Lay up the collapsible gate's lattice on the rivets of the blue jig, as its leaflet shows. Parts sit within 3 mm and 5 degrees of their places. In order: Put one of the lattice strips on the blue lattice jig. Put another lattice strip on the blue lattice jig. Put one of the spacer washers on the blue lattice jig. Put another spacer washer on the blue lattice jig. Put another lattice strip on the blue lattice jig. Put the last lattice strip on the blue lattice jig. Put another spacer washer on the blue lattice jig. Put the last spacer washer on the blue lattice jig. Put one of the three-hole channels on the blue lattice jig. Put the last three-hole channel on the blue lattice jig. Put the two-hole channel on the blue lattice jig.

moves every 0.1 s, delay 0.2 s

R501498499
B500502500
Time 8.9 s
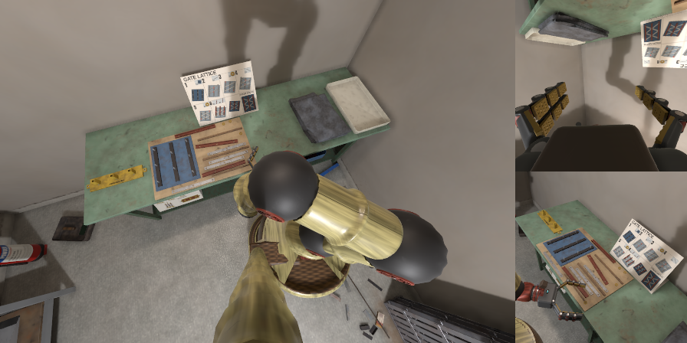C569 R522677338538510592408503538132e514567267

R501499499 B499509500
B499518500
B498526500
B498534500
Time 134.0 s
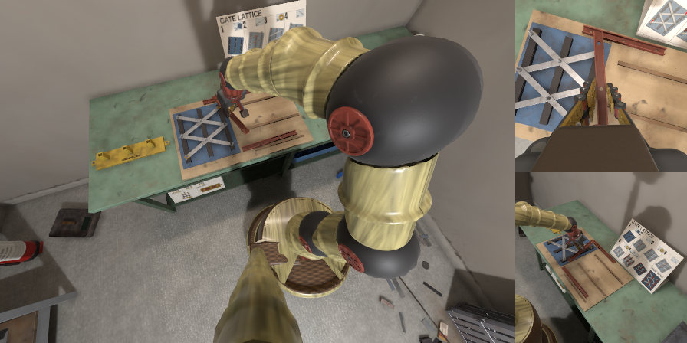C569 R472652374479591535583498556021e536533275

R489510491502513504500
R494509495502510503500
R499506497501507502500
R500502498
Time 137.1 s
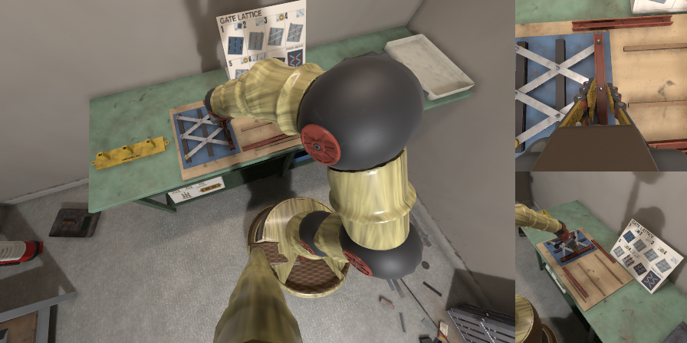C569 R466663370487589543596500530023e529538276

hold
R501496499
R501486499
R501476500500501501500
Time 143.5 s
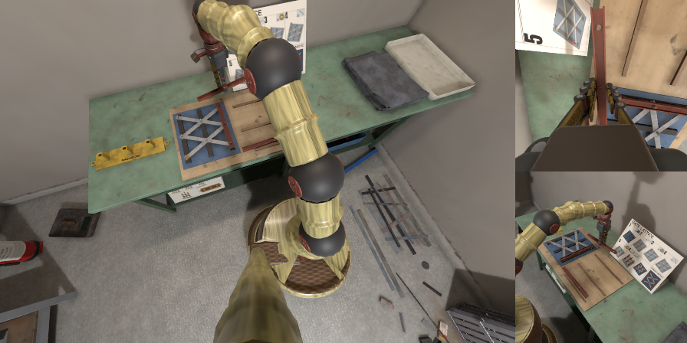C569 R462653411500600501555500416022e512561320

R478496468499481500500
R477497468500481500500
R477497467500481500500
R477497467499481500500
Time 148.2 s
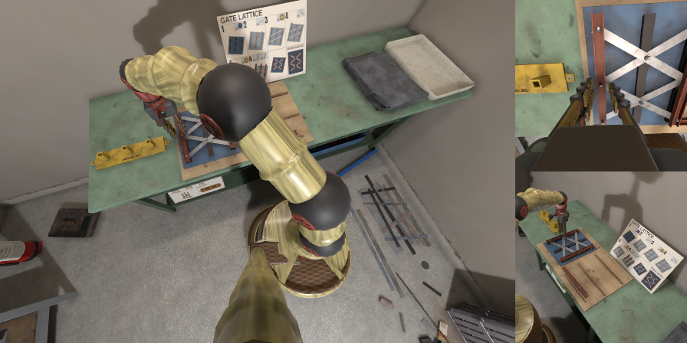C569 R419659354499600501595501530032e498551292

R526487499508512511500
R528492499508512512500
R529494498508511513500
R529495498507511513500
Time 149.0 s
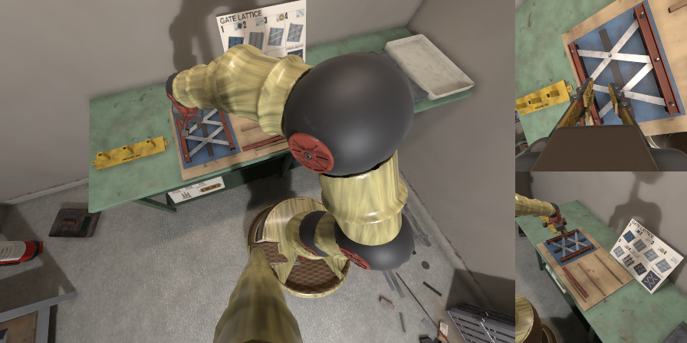C569 R439650354471591528595530500032e527535273

R545498498497517505500
R547498498495518503500
R547499498494518503500
R547499498495518503500
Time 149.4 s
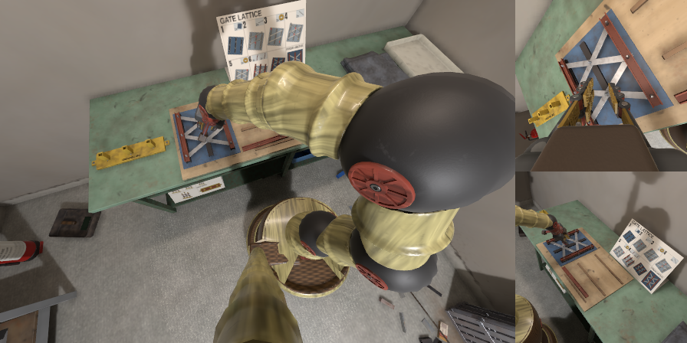C569 R455650354466587537588543480032e538533264

R548499497495518502500
R548499497495518502500
R546499498495518500500
R542499499493517496500
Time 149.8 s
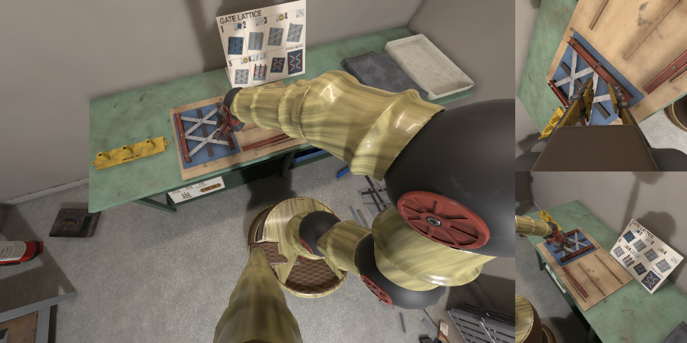C569 R474650353471588538577545455032e546532256

R537499498492515493500
R532499499492514490500
R530499499492513488500
R529500499492513487500
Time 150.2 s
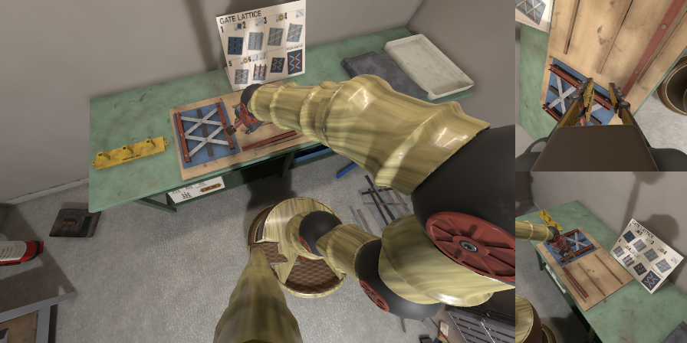C569 R491650353483592535565538434032e549531253

R529501499493513486500
R529502498495514486500
R528505498496514486500
R527508498496513486500
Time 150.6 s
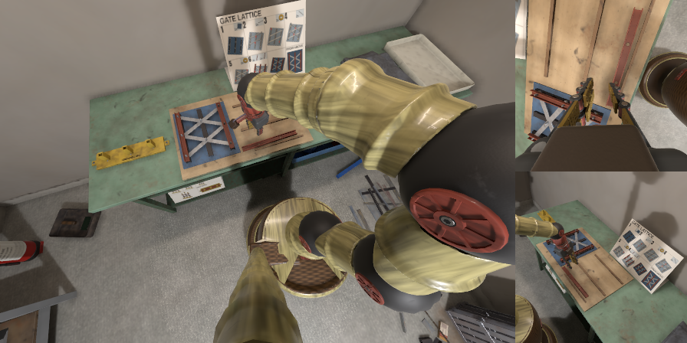C569 R503651352504596526556519420032e547530257

R522511499497512487500
R516512499498510488500
R510511499499508490500
R505509499500506493500
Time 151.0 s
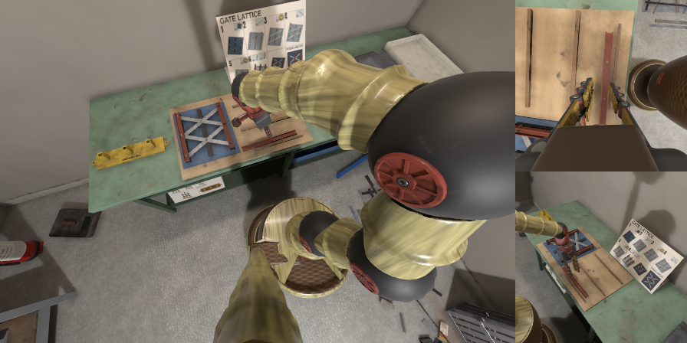C569 R514655351526595518542505409032e542532264

R503505499501503496500
hold
R501499499500500500500
hold
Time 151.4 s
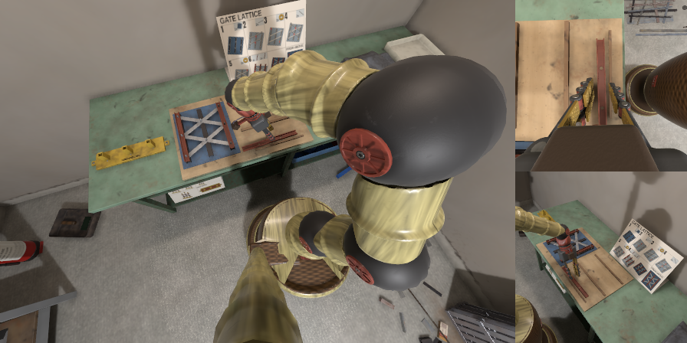C569 R517659351538591514534500406032e537534270

hold
hold
R500504504
R498511509
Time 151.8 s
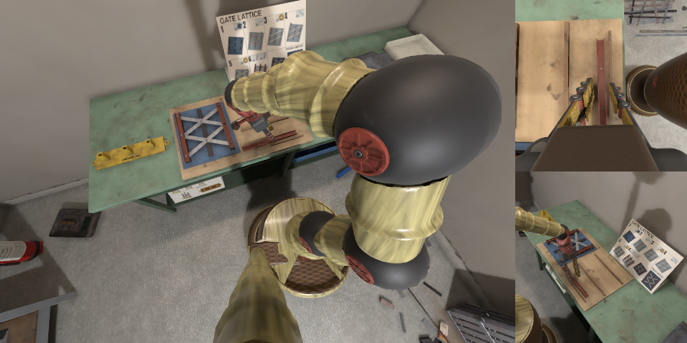C569 R517659351538591514534500406032e537534271

R497515512
R498514511
R499511506
R501509501
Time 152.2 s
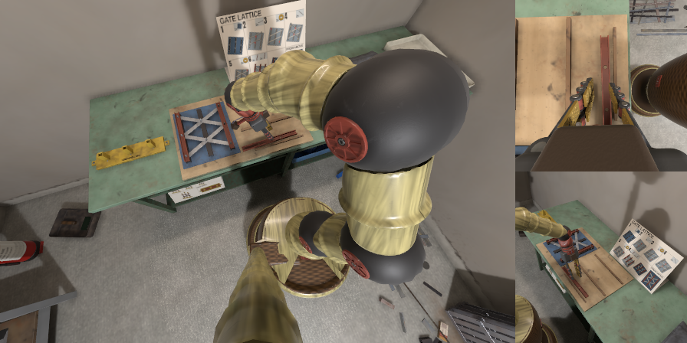C569 R516664355538591514534500406032e534536276

R501506499
R501504499
R500502499500500500500
R500501500
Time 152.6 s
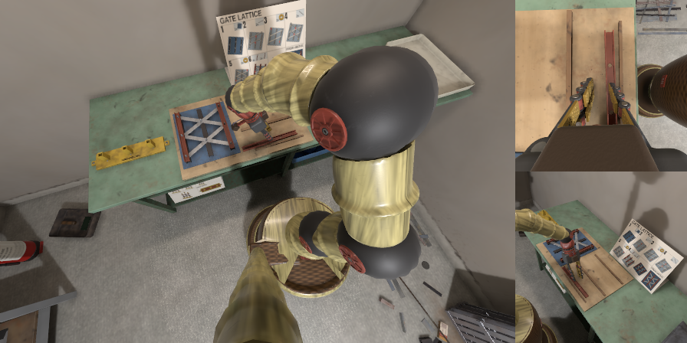C569 R515668356538591514534500406032e532538279

R500500502
R499499505
R498498507
R498498508
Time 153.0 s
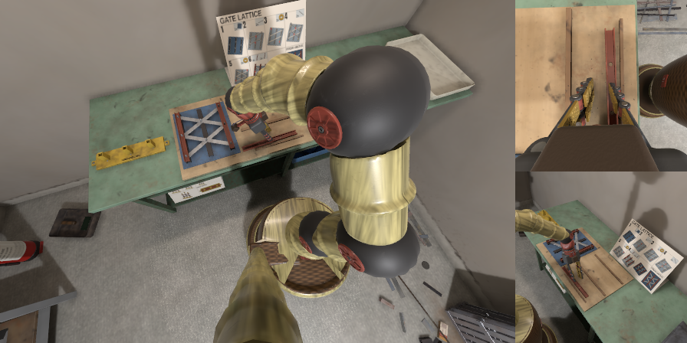C569 R515670357538591514534500406032e532538280

R499498505
R500498502
R500494500
R501490499
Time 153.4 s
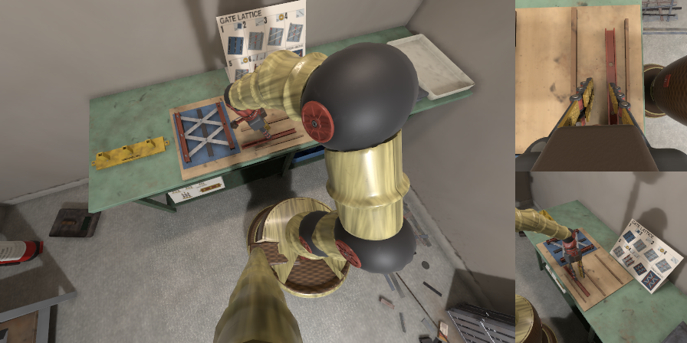C569 R514669360538591514534500406032e531539282

R503485494
R505484488
R506486485
R506492486
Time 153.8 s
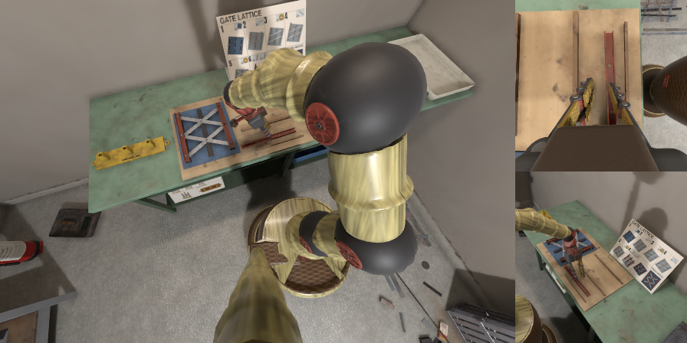C569 R514666359538591514534500406032e532538280

R504496492
hold
R501498499
hold
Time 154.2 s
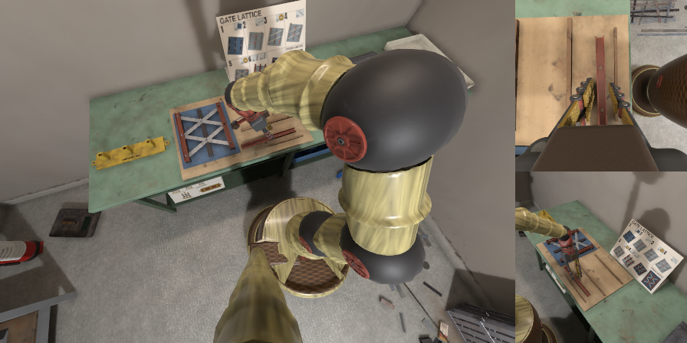C569 R516663354538591514534500406032e535536275

hold
hold
R501504500
R500509501
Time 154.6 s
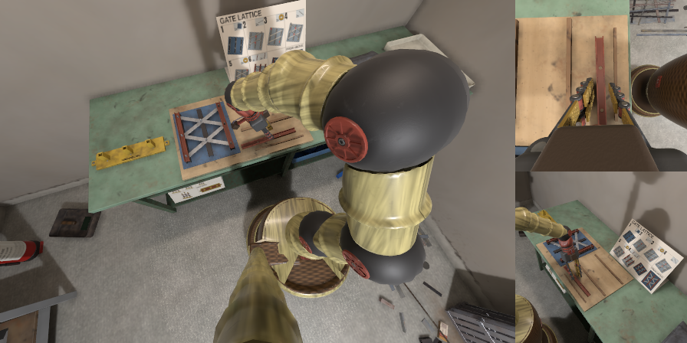C569 R516663354538591514534500406032e535535275

R500512500
R500510500
R501508499
R501506499
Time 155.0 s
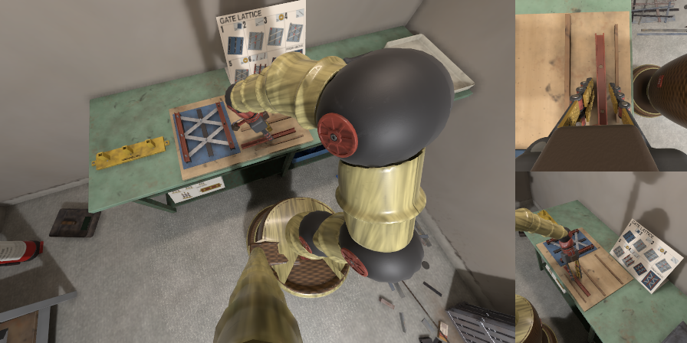C569 R516666354538591514534500406032e534537277

hold
R501500499
hold
hold
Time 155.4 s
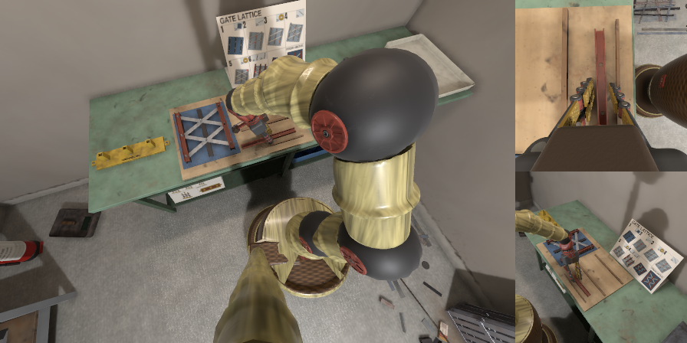C569 R516669354539591514534500406032e533538278

R501498499500500500483
hold
hold
hold
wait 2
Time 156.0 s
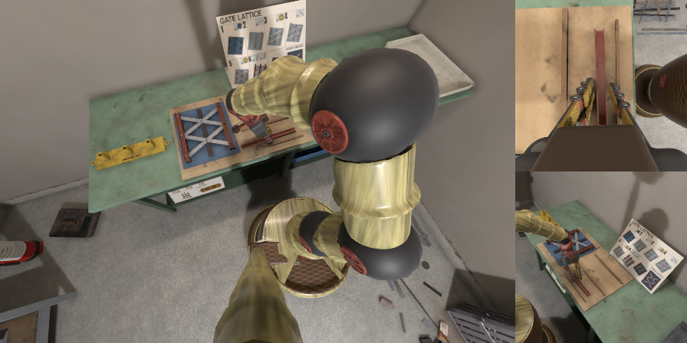C569 R516669354539591514534500406030e533538278

hold
hold
hold
R501499499500500500504
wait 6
R501487499
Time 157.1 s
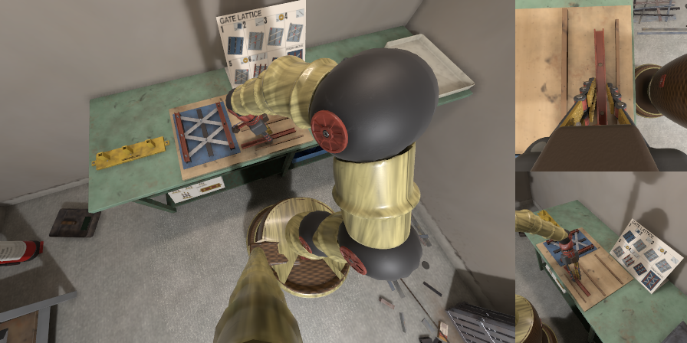C569 R516669354539591514534500406022e533538278

R500474499500498500500
R497464500499492502500
R493463500497486503500
R484468502497483503500
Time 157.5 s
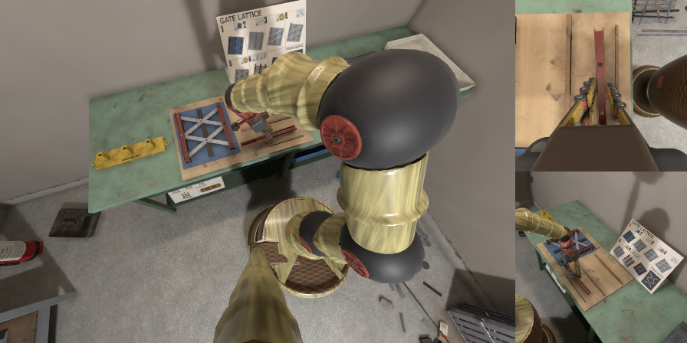C569 R516663354538591514536500407022e534536275

R475475503497481502500
R468484502497481502500
R466489503498481503500
R466494502498481503500
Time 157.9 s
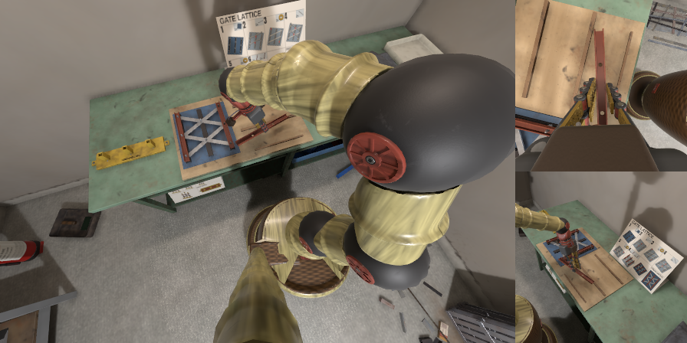C569 R507652355529594519559498420022e538532269

R465496502499481503500
R464497503499481502500
R464498503500481502500
R464498503500481502500
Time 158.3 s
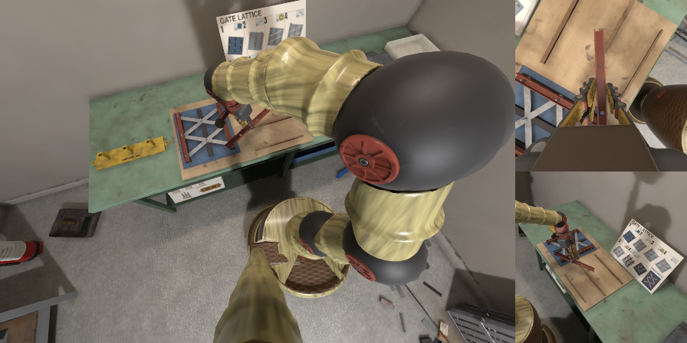C569 R492650357520595524579498439022e536532269

R465497502501481502500
R464498502501480502500
R464498502502480502500
R464498503502481501500
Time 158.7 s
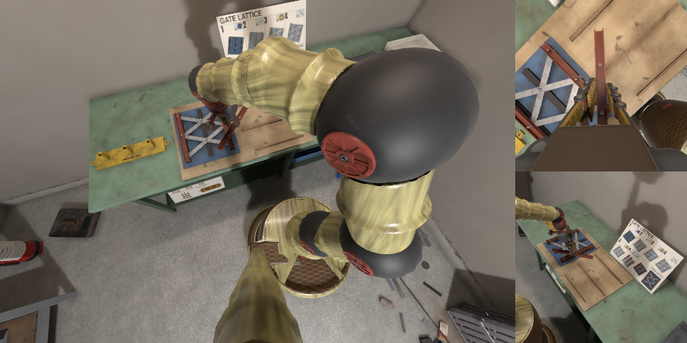C569 R477650358511595528593500464022e532533271

R465498502502481501500
R465499502503481501500
R465499503504481501500
R465503502504481500500
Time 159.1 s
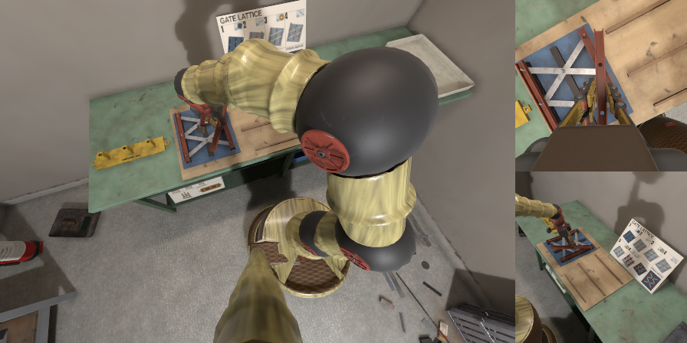C569 R461650360501595532600502492022e528534273

R466505502504481500500
R473509501504484500500
R481511501504487500500
R490511500503490500500
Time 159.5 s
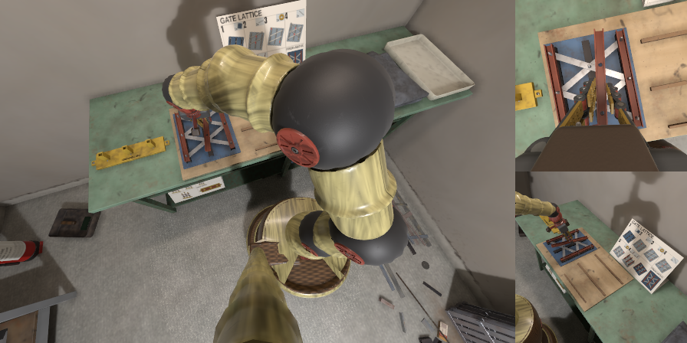C569 R447653361492593537598501519022e522536276

R496508500502493501500
R500503499501497501500
R501499499
hold
